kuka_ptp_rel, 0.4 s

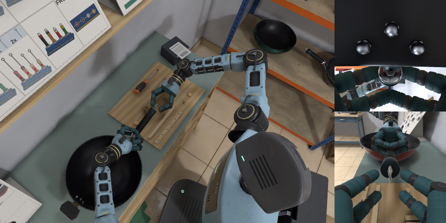R joints 46 89 -73 100 -11 57 157, 428 -275 138, 25 92 -31, 97 -25 3, 29, tips 19 -23 131, 19 22 131, -19 21 131, -19 -22 131. L joints 73 17 -96 70 -27 47 -2, 465 -136 114, -24 -90 -37, 97 -26 0, 19, tips 19 18 108, 19 -18 107, -19 -4 107, -19 4 106. Torso joints 726. Base. Camera 275 225 1090, 9 -46 -88, -93 -36 9

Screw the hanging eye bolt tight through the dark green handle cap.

R: PTP_REL {A1 0.17, A2 -0.40, A3 0.37, A4 -0.52, A5 -0.89, A6 0.29, A7 -5.00}
R: GRIP(33.5)
L: GRIP(4.4)
